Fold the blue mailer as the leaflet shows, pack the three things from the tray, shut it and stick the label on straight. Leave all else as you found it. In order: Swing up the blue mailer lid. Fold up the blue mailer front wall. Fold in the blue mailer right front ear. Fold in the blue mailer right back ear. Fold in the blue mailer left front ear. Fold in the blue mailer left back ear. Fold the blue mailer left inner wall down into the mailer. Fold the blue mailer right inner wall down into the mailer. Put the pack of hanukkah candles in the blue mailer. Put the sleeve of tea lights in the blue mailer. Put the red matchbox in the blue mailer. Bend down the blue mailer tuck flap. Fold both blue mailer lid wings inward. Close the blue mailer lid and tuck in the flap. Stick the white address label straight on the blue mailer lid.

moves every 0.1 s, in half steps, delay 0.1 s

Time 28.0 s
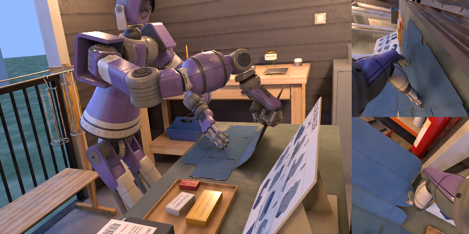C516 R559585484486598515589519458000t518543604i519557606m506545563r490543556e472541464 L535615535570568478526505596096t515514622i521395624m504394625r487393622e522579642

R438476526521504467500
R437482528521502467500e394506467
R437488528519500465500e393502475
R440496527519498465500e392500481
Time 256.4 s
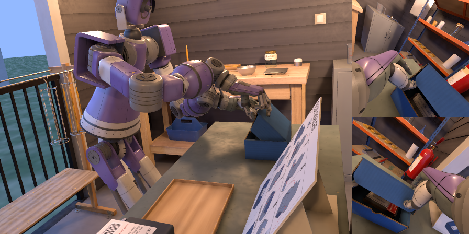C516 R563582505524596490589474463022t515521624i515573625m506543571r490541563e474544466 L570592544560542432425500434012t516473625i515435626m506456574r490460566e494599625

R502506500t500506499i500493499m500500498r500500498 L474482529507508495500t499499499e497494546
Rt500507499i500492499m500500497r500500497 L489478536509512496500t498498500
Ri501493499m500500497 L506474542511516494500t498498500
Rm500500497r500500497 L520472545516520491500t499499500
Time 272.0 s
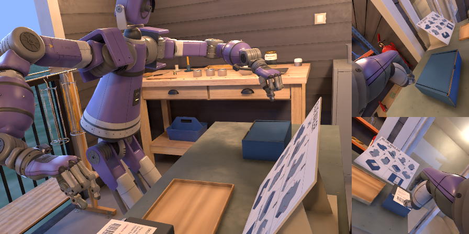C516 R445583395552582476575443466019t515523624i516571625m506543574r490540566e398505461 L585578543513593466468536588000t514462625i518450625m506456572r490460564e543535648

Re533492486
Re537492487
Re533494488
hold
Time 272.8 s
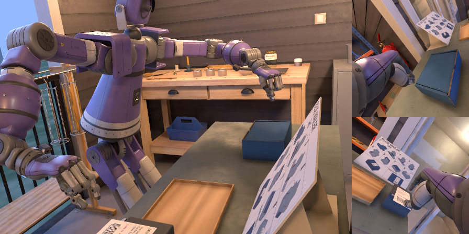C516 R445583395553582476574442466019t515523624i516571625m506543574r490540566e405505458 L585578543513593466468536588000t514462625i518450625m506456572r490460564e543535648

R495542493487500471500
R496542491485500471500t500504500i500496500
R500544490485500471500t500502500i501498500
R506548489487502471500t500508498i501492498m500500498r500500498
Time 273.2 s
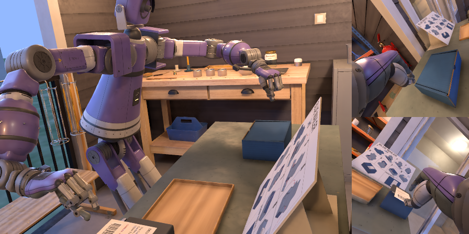C516 R444591393568567469561425473013t515527624i515567625m506543574r490540566e401525457 L585578543512593466468536588000t514462625i518450625m506456572r490460564e543535648

R517540485489502473500t500499500i500499500m499500500r500499500
R530530482490500478500t500505499i500494499m500500499r500500499
R534516480493500486500t499497501i499503501m500500501r500500501
R529506485t500503500i500497500
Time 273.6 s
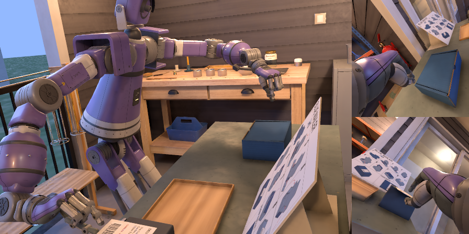C516 R449598390578551465546414479007t515531623i516562624m506543573r490540565e403544459 L585578543512593466468536588000t514462625i518450625m506456572r490460564e543535648

R516502493t500497501i500503501
R505502497
hold
R500500500
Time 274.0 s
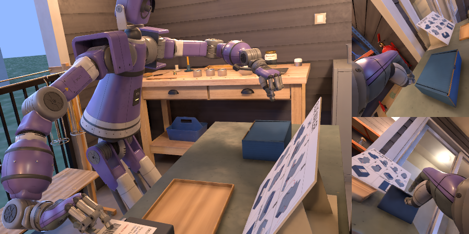C516 R452599388579550464546413479010t515529624i516565625m506543574r490540566e404546459 L585578543513593466468536588000t514462625i518450625m506456572r490460564e543535648

hold
hold
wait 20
Rt500505500i500496500
hold
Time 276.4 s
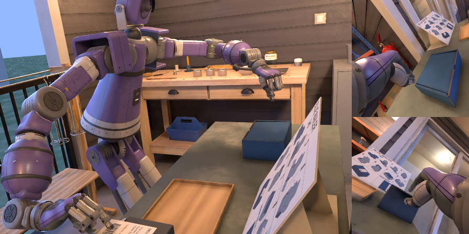C516 R452599388579550464546413479011t515528624i516565625m506543574r490540566e404546459 L585578543512593466468536588000t514462625i518450625m506456572r490460564e543535648

Rt500505500i500495500
Rt500504500i500495500
Rt500504500i500495500
Rt500504500i501495500
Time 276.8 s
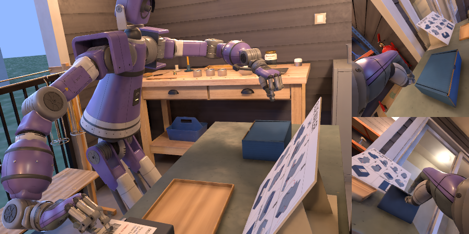C516 R452599388579550464546413479001t515535624i516559626m506543574r490540566e404546459 L585578543512593466468536588000t514462625i518450625m506456572r490460564e543535648

Rt500504500
Rt500504500i500500499
Rt500504500i500500499
Rt500505500
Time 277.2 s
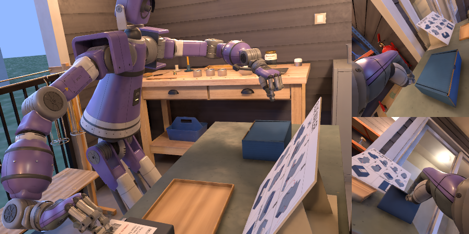C516 R452599388579550464546413479000t515539625i516558626m506543574r490540566e404546459 L585578543512593466468536588000t514462625i518450625m506456572r490460564e543535648

Rt500505498i501493498
Rt501511495i502486495m500500497r500500497
Rt502517492i504479492
Rm500500497r500500497
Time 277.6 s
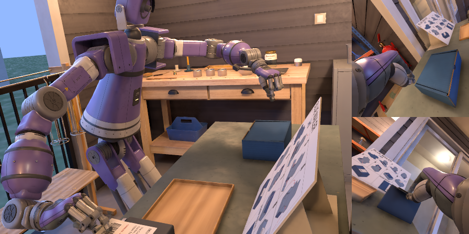C516 R452598388579550464545413479000t515543623i517556625m506543573r490540564e404545459 L585578543512593466468536588000t514462625i518450625m506456572r490460564e543535648

Rt501514494m500500497r500500497
Ri494482491m500500497
Rt501516493i492482491m500500497r500500497
Rt503516493m500500497r500501497
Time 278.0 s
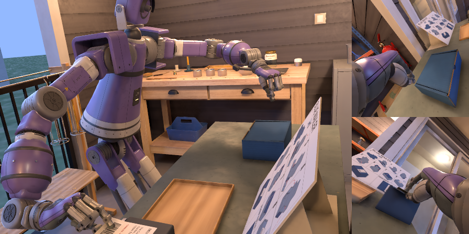C516 R452598388579549464545413479000t515543623i520555625m506544569r490540561e404545459 L585579543512593466468536588000t514462625i518450625m506456572r490460564e543535648

Rt506515494i502483493m500500497
hold
Rm500500497r500501498
hold
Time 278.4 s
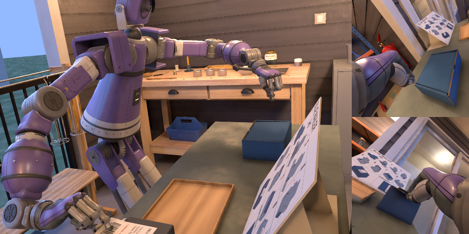C516 R452598388579549464545413479000t515543623i519555625m506544565r490541558e404545459 L585578543512593466468536588000t514462625i518450625m506456572r490460564e543535648

R502500498
R507486497m500501499r500501499
R511474494
R516470493
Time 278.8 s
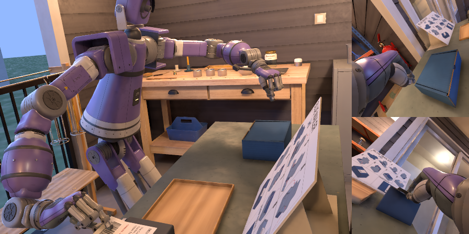C516 R453596388579550464545413479000t516543623i519553625m506544563r490543556e403542458 L585578543512593466468536588000t514462625i518450625m506456572r490460564e543535648

R518466491
R520460490t506514494
R523452488
R527448489
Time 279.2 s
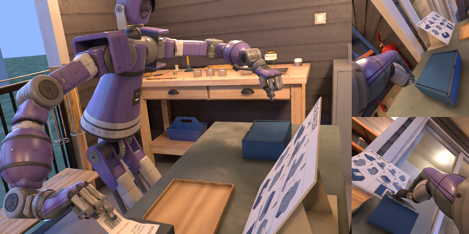C516 R457588386579550464546414479000t515544623i519553625m506545563r490543556e403534457 L585578543513593466468536588000t514462625i518450625m506456572r490460564e543535648

R529444487
R527444487
R527446497 Li500498500
R531452516 Li500498500
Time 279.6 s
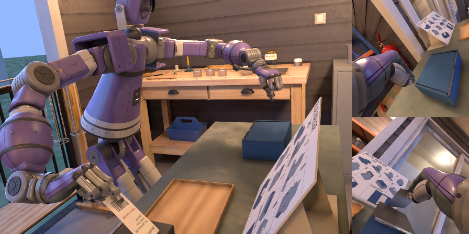C516 R463577384579550464546414479000t515544623i519553625m506545563r490543556e402525456 L585578543513593466468536588000t514462625i518450625m506456572r490460564e543535648

R541464541t507514494i500484492
R554482566
R564496580
R568502587t509514494i502485493
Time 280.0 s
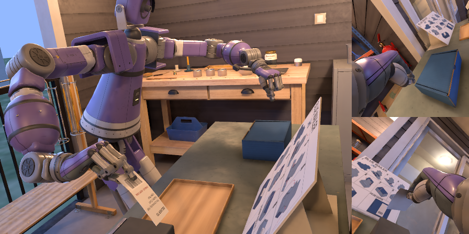C516 R472571394578550464546414479000t515544623i517553624m506545563r490543556e402514458 L585578543512593466468536588000t514462625i518450625m506456572r490460564e543535648

R568504587
R566504587
R566502587
R567500585
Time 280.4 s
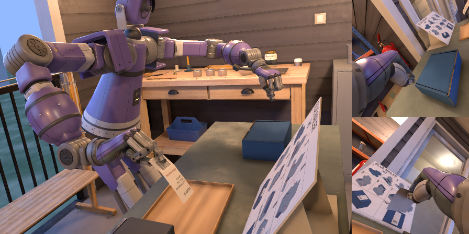C516 R486572412578550463546414479000t515544623i517553624m506545563r490543556e401511458 L585578543512593466468536588000t514462625i518450625m506456572r490460564e543535648

R567502585
R567502585
R567504585
R569502585
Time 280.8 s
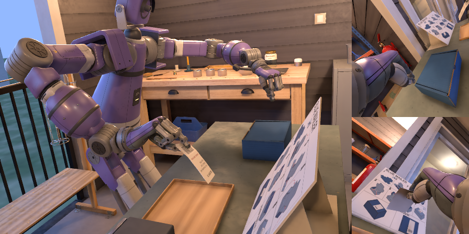C516 R500572430578550464546414478000t515544623i517553624m506545563r490543556e402517457 L585578543512593466468536588000t514462625i518450625m506456572r490460564e543535648

R567502585
R567502585498500500500
R566502587
R567502585
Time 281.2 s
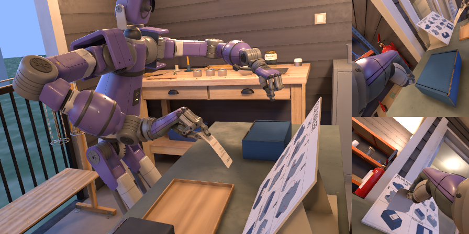C516 R515573448578550463546414479000t515544623i517553624m506545563r490543556e405532456 L585578543513593466468536588000t514462625i518450625m506456572r490460564e543535648

R567502583
R567502585
R567502585e562596516
R567502585e571590522
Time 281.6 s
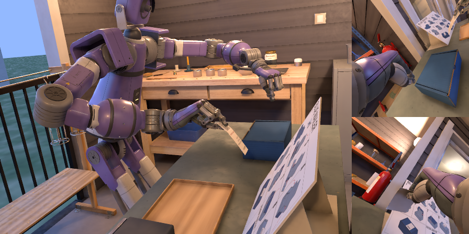C516 R529573466578551463546414478000t515544623i517553624m506545563r490543556e416553458 L585578543513593466468536588000t514462625i518450625m506456572r490460564e543535648

R567502585e578586530
R567504585500500498500e582582537
R567502585
R567502585
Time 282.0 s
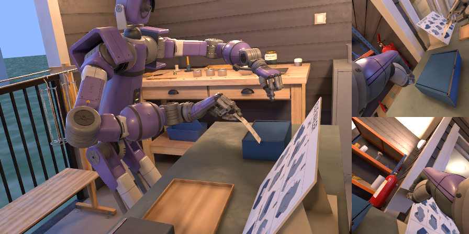C516 R543574484578550463545414478000t515544623i517553624m506545563r490543556e433570465 L585579543512593466468536588000t514462625i518450625m506456572r490460564e543535648

R567502585
R567502585
R567502585
R566502587
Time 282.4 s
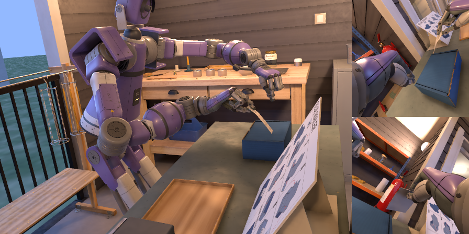C516 R557574501578550463545414478000t515544623i517553624m506545563r490543556e451581478 L585578543513593466468536588000t514462625i518450625m506456572r490460564e543535648

R553502572
R528500536
R508502510
hold
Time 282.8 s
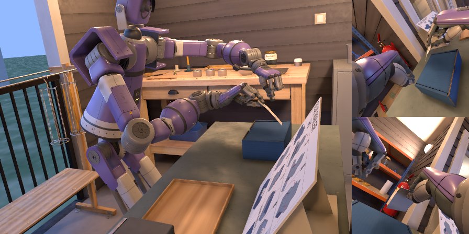C516 R566575513578550463545414478000t515544623i517553624m506545563r490543556e460584486 L585578543512593466468536588000t514462625i518450625m506456572r490460564e543535648

hold
hold
hold
hold
